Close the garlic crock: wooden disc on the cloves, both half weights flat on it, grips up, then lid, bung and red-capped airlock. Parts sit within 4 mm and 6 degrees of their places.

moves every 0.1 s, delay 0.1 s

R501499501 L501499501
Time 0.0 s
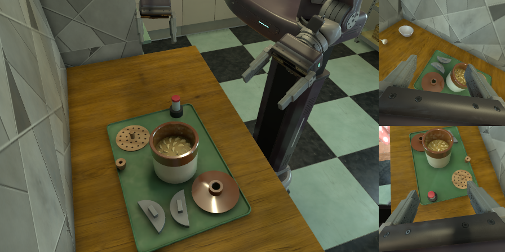C547 R472617454509573433405487473094e486508499 L535595368429549449438493578094e580499411

B502500505
B509501518
B517503535
B525505550
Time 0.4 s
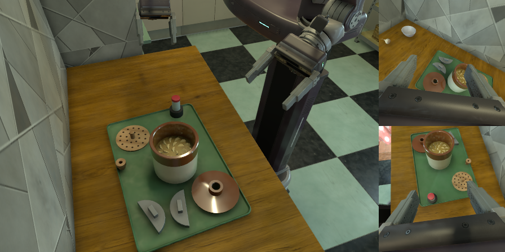C547 R472616450511573433406486469094e484508496 L538594366431549447436493576094e580499410

B530506561
B533507567
B532507567
B529506561
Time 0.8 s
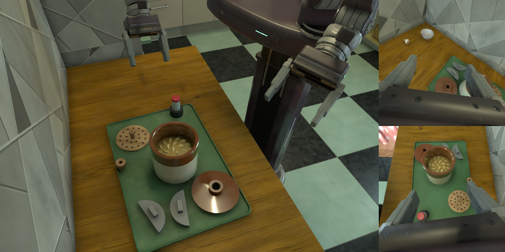C547 R469617418525573437414487451094e472508466 L550595350443549434422493562094e584499402

B524505551
B517503536
B509502518
hold
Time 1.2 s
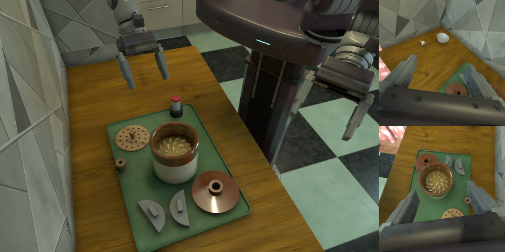C547 R471617402532574440420487442094e469508451 L559595342451549428415493553094e587499399

hold
hold
hold
hold
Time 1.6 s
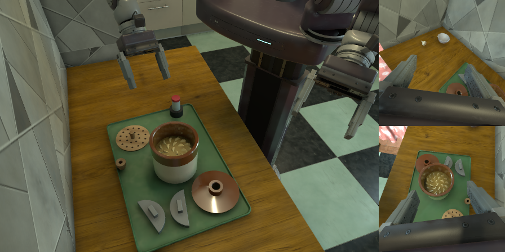C547 R471617402532573440420487442094e468508449 L560595343451549428415493553094e587499399

R500500499 L500500499
hold
hold
hold
